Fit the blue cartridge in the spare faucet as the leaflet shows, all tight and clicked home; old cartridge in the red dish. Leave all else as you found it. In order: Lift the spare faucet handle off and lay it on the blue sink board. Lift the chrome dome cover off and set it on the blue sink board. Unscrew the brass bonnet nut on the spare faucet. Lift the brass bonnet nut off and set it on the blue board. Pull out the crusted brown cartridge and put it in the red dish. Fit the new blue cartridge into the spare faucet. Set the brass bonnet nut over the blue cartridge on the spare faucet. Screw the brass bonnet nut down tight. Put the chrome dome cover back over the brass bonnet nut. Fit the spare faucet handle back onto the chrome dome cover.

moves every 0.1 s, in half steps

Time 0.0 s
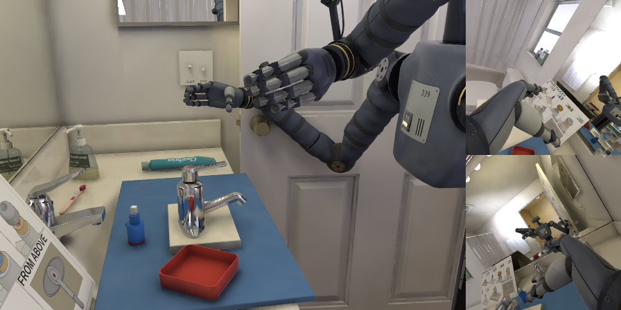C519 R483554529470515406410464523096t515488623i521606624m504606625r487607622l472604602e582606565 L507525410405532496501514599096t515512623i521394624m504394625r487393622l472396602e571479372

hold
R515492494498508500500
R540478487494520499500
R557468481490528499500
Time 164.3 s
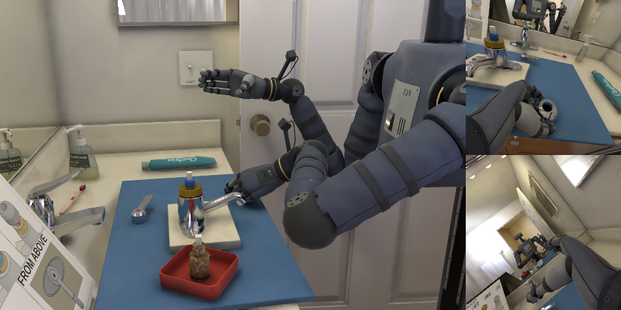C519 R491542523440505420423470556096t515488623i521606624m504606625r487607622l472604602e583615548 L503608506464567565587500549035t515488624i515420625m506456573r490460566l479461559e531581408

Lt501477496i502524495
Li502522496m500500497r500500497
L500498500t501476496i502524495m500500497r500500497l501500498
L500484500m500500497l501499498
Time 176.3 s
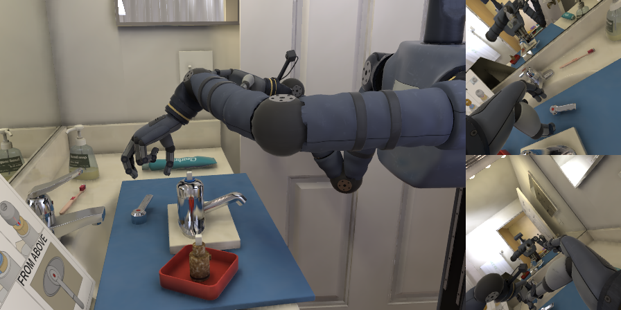C519 R491542523440505420423470556096t515488623i521606624m504606625r487607622l472604602e582616548 L451585474496600499597504523056t515489624i524417625m506417625r490460566l478460559e519542410

L460576481501510492500e504530502
L472556484503506494500
L487530492
L496510498
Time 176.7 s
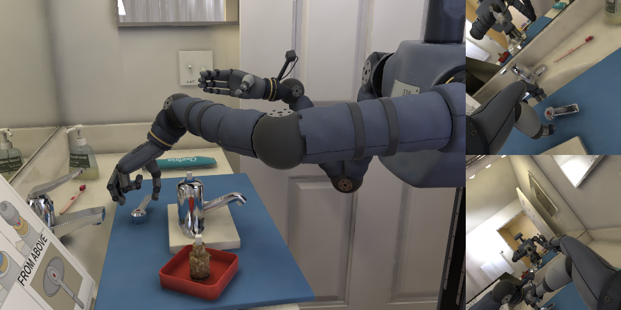C519 R491542523440505420423470556096t515488623i521606624m504606625r487607622l472604602e583616548 L445598471501600500598499518057t515489624i524417625m506417625r490460566l478460559e519547411

hold
hold
hold
hold
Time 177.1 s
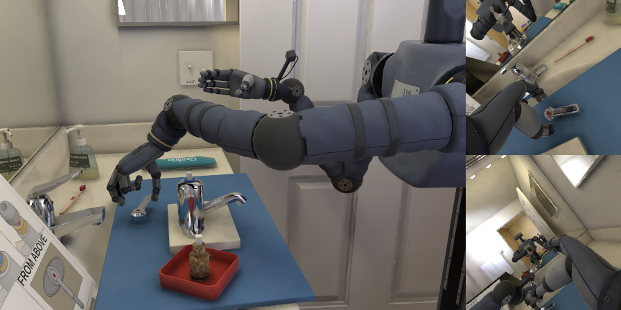C519 R491542523440505420423470556096t515488623i521606624m504606625r487607622l472604602e583616548 L445598471500600500598500518057t515489624i524417625m506417625r490460566l478460559e519548411

L500510498t500494500i500505500m500505500
L503522494
L503530492i500505500
L503534492t500496500i500505500m500504500
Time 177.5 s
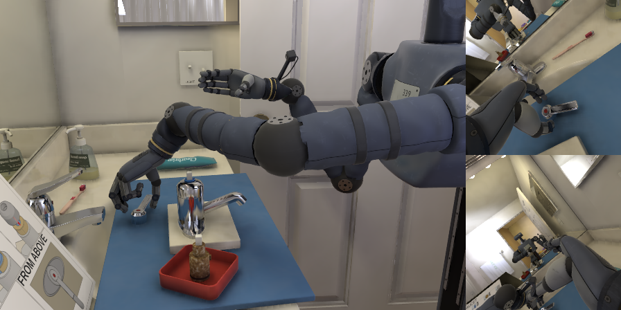C519 R491542523440505420423470556096t515488623i521606624m504606625r487607622l472604602e583616548 L446603470501600500598499518046t515483624i524422625m506422625r490460566l478460559e519550410

L501532496t500496500i500505500m500504500
L500524498i500504500m500504500
L502516500t500497500i500504500m500504500
L500510500t500497500i500504500m500504500
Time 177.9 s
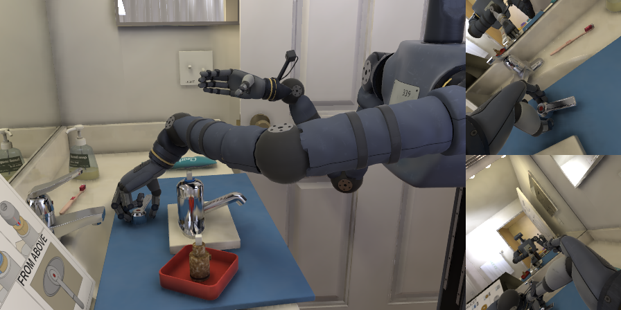C519 R491542523440505420423470556096t515488623i521606624m504606625r487607622l472604602e583616548 L446608470501600500598499518037t516479624i524428625m506427625r490460566l478460559e520553410

L500504500t500496500i500504500m500504500
Li500504500m500504500
Lt499496500i500504500m500499500
Lt499496500i500504500
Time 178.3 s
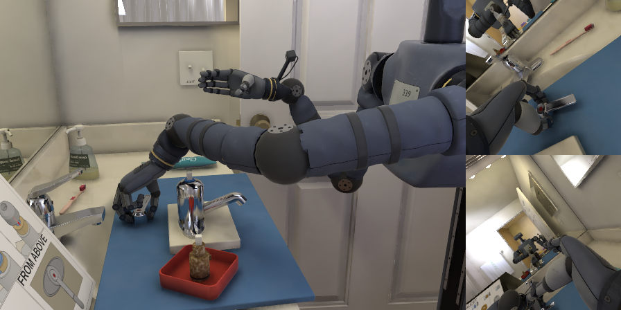C519 R491542523440505420423470556096t515488623i521606624m504606625r487607622l472604602e583616548 L446608470500600500598500518029t515475624i524433625m506430625r490460566l478460559e520553410

Lt500496500i500504500
Lt500499500i500499500
Lt501495498i500502499m500503499r500500499
Lt501490498i499505499m500506499r500500497l501500497
Lt501488497i499507498
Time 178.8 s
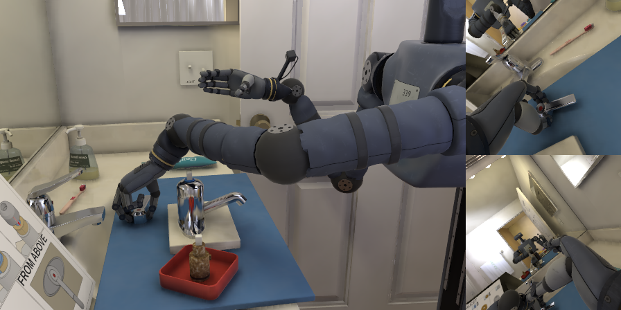C519 R491542523440505420423470556096t515488623i521606624m504606625r487607622l472604602e583616548 L446608470500600500598500518026t515473624i524433625m506430625r490460565l479460559e520553410

Lt501488497i499507498m500505499r500500497
L500496500t501487496i499508498m500506498r500500497l500500498
L500482500r500500497l500500498
L500464500500502500500t501487497i499508498m500507498r500500497l500500498
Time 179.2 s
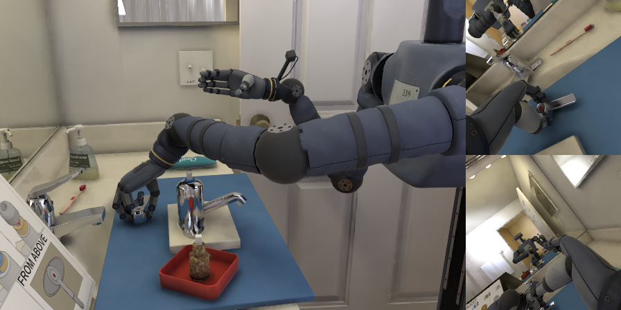C519 R491542523440505420423470556096t515488623i521606624m504606625r487607622l472604602e583616548 L446607470500600500598500518024t515472624i524434625m506431625r490460561l479460555e520553410

L502444498500506500500r500500497l501499498e496470487
L508432497500512500500t501485496i499509498l501499498e495462479
L515432494500522500500t501483495m500508498r500499497l500499498e499466464
L521442493500532500500t502480494i498510497m500509497l500500498e502474454
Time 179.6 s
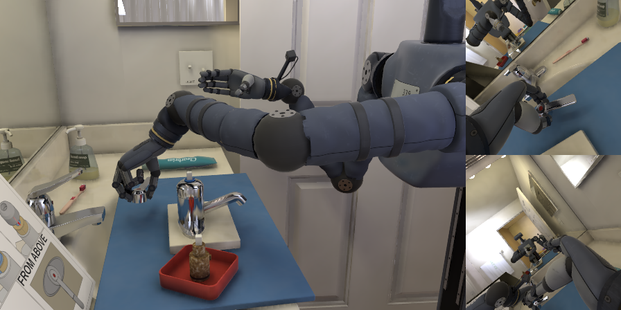C519 R491542523440505420423470556096t515488623i521606624m504606625r487607622l472604602e583616548 L447593469500600500600500508024t515472624i524435625m506431625r490460558l479459553e519546405

L523452491500536500500i498511497l500499498
L523456491500538498500t502478493i498512496m500511496r499499499l500499499
L525458491502538498500
L525458491502538500500
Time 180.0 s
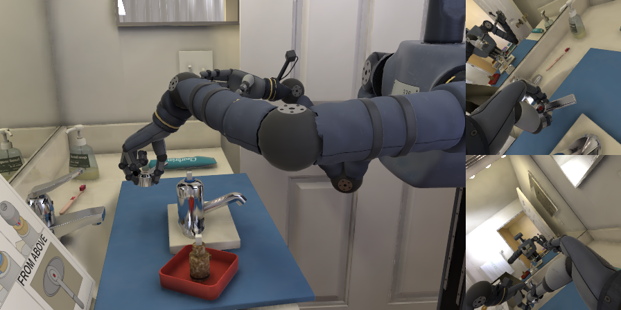C519 R491542523440505420423470556096t515488623i521606624m504606625r487607622l472604602e583616548 L453584467500600500598500480023t515472624i524435625m506431625r490459557l478458551e521542395

L523458491500538500500r500498499
L523460491500536498500
L527464491500536498500
L529470492500538500500
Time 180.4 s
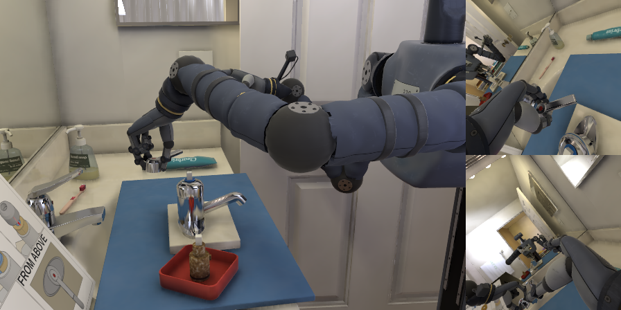C519 R491542523440505420423470556096t515488623i521606624m504606625r487607622l472604602e583616548 L458575465501600500589499454023t515472624i524435625m506431625r490457556l478458551e523540387

L534476490502538500500e513496465
L536484487500538498500e515498464
L538492485500536500500e515502466
L542500485500536500500
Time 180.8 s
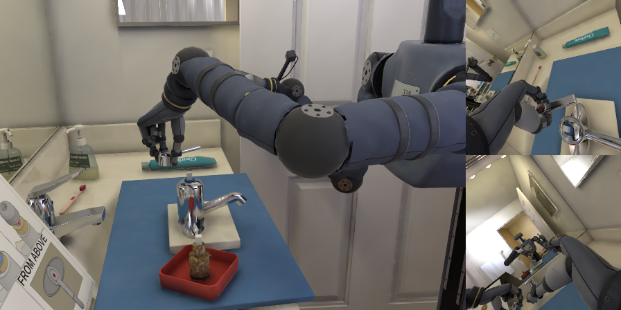C519 R491542523440505420423470556096t515488623i521606624m504606625r487607622l472604602e583616548 L466572463500600500572500431023t515472624i524435625m506431625r490457556l478458551e526540380

L544504486500538498500
L544504486500536498500
L536502487500530498500
L528502489500522498500
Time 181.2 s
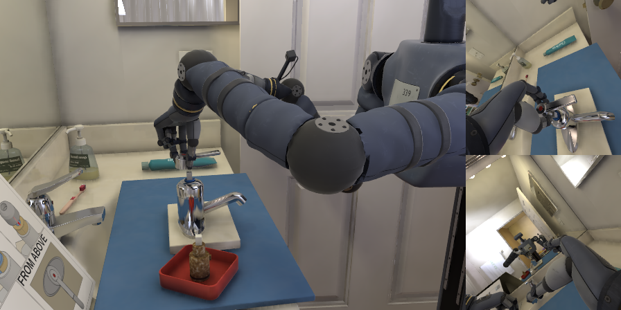C519 R491542523440505420423470556096t515488623i521606624m504606625r487607622l472604602e583615548 L475572460500600500552500414023t515472624i524435625m506431625r490457556l478458551e529543374

L515502496500512500500
hold
hold
L500498500500500498500
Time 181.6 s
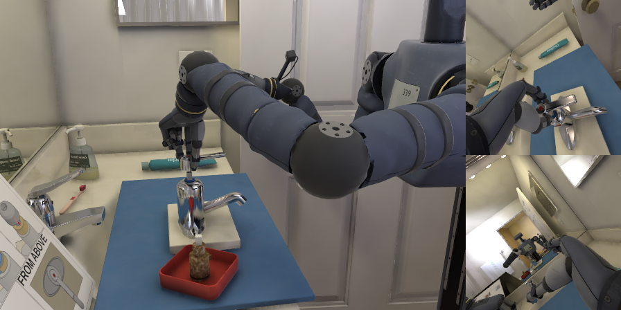C519 R491542523440505420423470556096t515488623i521606624m504606625r487607622l472604602e583615548 L477573459500600500547500412023t515472624i524435625m506431625r490457556l478458551e529543373

hold
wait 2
L502500500
L502502498500502500500
L502506496500504498500
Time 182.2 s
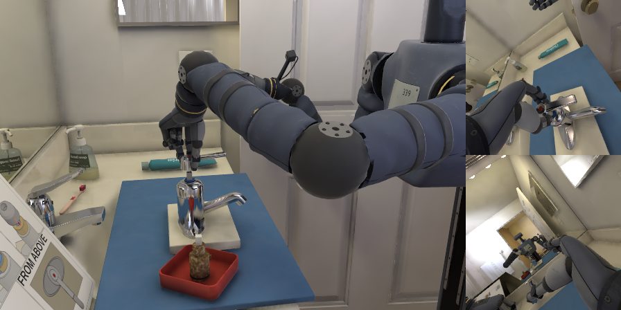C519 R491542523440505420423470556096t515488623i521606624m504606625r487607622l472604602e583616548 L477573459501600500546500411023t515472624i524435625m506431625r490457556l478458551e529543373

L502510498
L500510500
L500510500
L500510500
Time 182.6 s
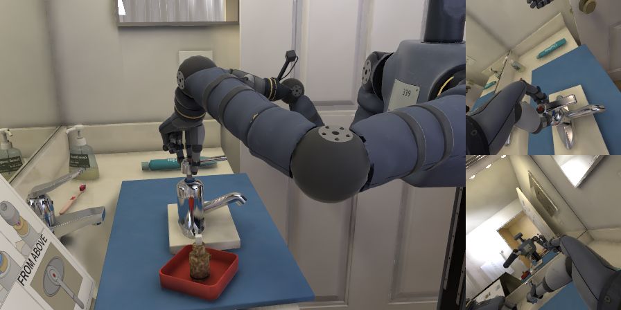C519 R491542523440505420423470556096t515488623i521606624m504606625r487607622l472604602e583615548 L477575459502600500545499411023t515472624i524435625m506431625r490457556l478458551e529545373

L502512498t503478493
L500512498
L500510500
L500510500
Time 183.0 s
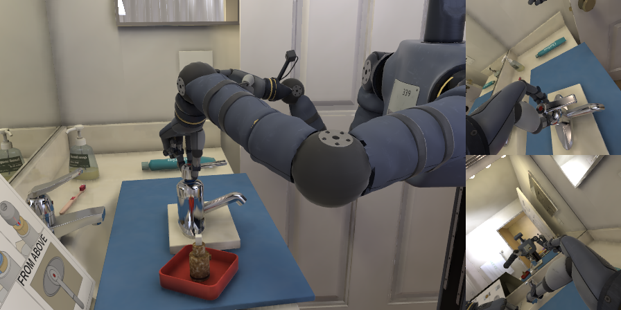C519 R491542523440505420423470556096t515488623i521606624m504606625r487607622l472604602e583615548 L477578459502600500545499411023t515472624i524435625m506431625r490457556l478458551e530546373

L502508500
hold
hold
L500504500t504474491i498514496m500513495
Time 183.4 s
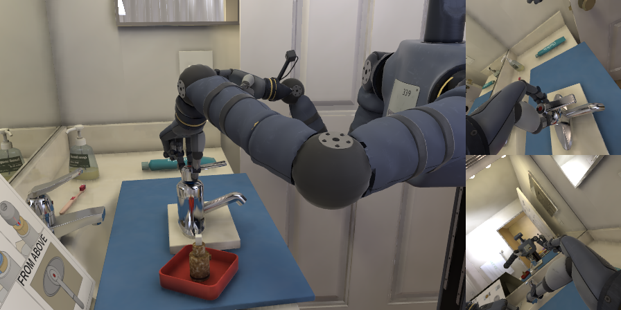C519 R491542523440505420423470556096t515488623i521606624m504606625r487607622l472604602e583615548 L477578459502600500545500411023t515472624i524435625m506431625r490457556l478458551e530547373

L500506500t505465485i497518494m499518493
L502508500t505464484i497519493m499518492
L502512500t505463483m499518492
L500516500i497519493
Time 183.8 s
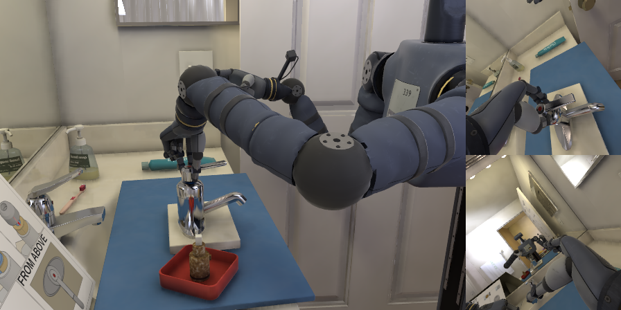C519 R491542523440505420423469556096t515488623i521606624m504606625r487607622l472604602e583615548 L477579459501600501545500411022t515471624i524436625m505432624r490457556l478458551e530547373

L500520500
L500524500
L500526500
hold
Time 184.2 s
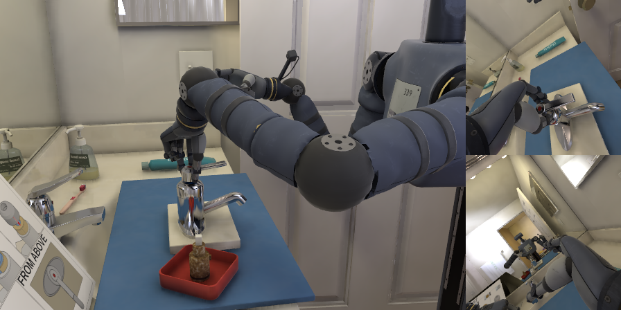C519 R492542523440505420423469556096t515488623i521606624m504606625r487607622l472604602e583615548 L477579459501600501545501411022t515471624i525437625m505432624r490457556l478458551e530547373

hold
L498520500
L498516500
L500508500
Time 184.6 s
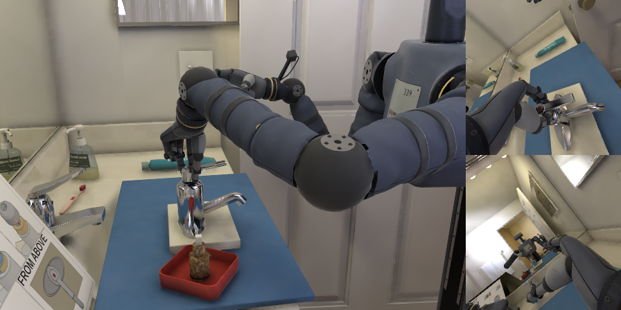C519 R492542523440505420423469556096t515488623i521606624m504606625r487607622l472604602e583616548 L477579459501600501545500411022t515471624i525437625m505432624r490457556l478458551e530547373

L500502500
L500498500
L500494500
hold
L500494500
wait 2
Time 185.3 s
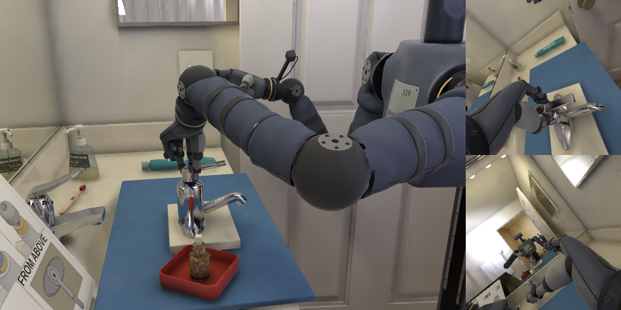C519 R491542523440505420423470556096t515488623i521606624m504606625r487607622l472604602e583616548 L477579459502600500545499411022t515471624i525437625m505432624r490457556l478458551e530547373

L502498500
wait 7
L500498500t503473490i497513496m500513496
L500496500500498500500t501492498i499504499m500504499
Lt500501500i500499500m500499500
L500498498t500502500i500498500m500498500
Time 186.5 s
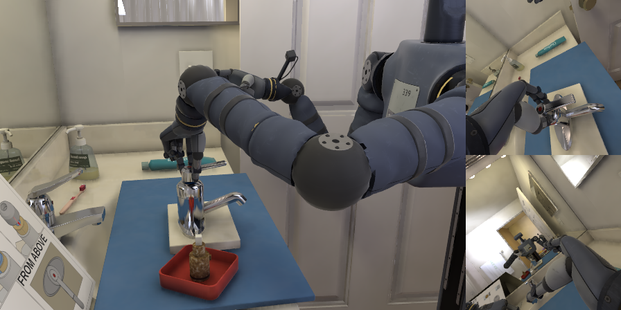C519 R491542523440505420423470556096t515488623i521606624m504606625r487607622l472604602e583615548 L477579459502600500546500411026t515473624i525435625m505430625r490457556l478458551e530547373

L500500498500502500500t500503500i500497500m500497500
L500498500t500504500i500495500m500496500
L500490500t500513500i500485500m500487500r500501502l500500503
L500476500t500513500i499486500m501488500r500502506l500501504
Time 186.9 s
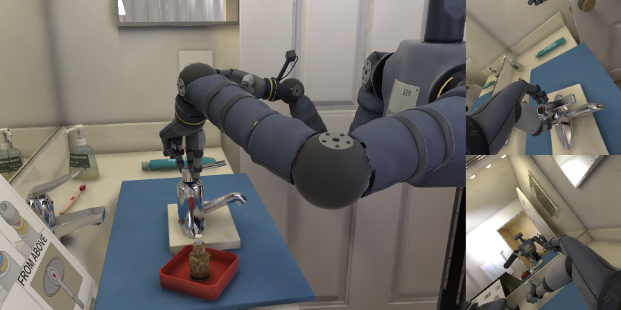C519 R491542523440505420423470556096t515488623i521606624m504606625r487607622l472604602e583615548 L477577459502600501545500411043t515481624i525424626m505421625r490458557l478458552e530547373

L500458500m501494500r500502504l501502506
L504446499t500504500i499497500r500502506l500501503
L519438492r500501505
L536438487l500500502
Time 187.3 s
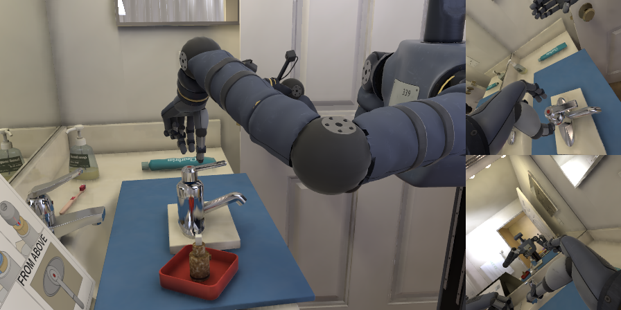C519 R491542523440505420423470556096t515488623i521606624m504606625r487607622l472604602e583616548 L480565458502600500545500411055t515488624i524418626m506418625r490460564l478460557e529542373

L557444477
L575454469r500500501e528474453
L585458467
L585460467l500501501
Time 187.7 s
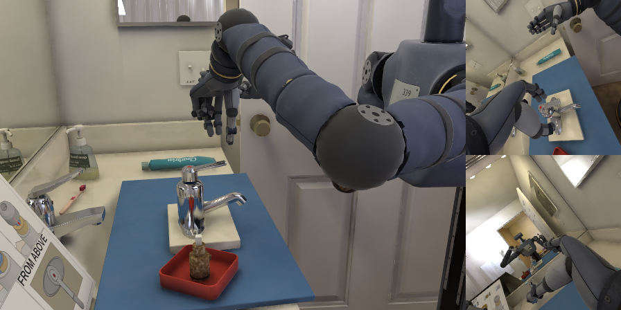C519 R491542523440505420423470556096t515488623i521606624m504606625r487607622l472604602e583615548 L496555452501600501545500411054t515488624i524419626m506418625r490460566l478460558e535536364

L570468473
L551476480
L527488491l501500501
hold
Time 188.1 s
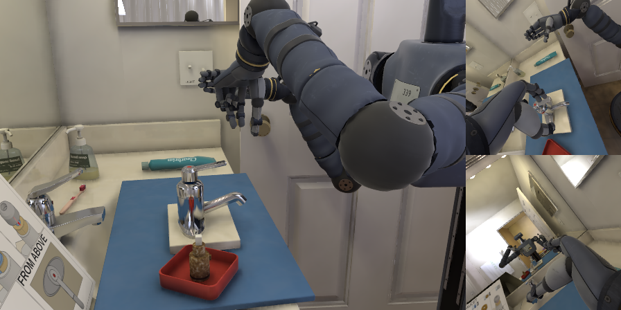C519 R491542523440505420423470556096t515488623i521606624m504606625r487607622l472604602e583615548 L505550448501600501545500411054t515488624i524419626m506418625r490460566l479461560e540534358

L500500500
hold
hold
hold
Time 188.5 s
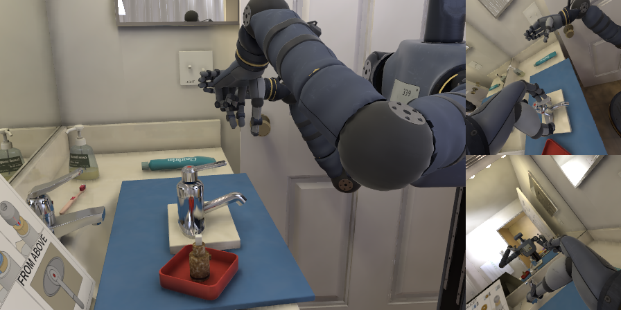C519 R491542523440505420423470556096t515488623i521606624m504606625r487607622l472604602e583615548 L505550448502600501545500411054t515488624i524419626m506418625r490460566l479461560e540534358

hold
hold
hold
hold
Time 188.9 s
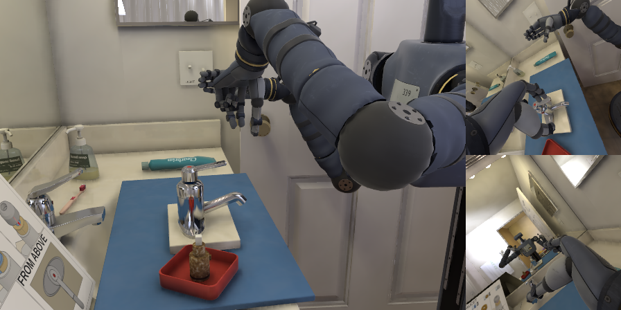C519 R491542523440505420423470556096t515488623i521606624m504606625r487607622l472604602e583615548 L505551448502600500545500411054t515488624i524419626m506418625r490460566l479461560e540534358

done
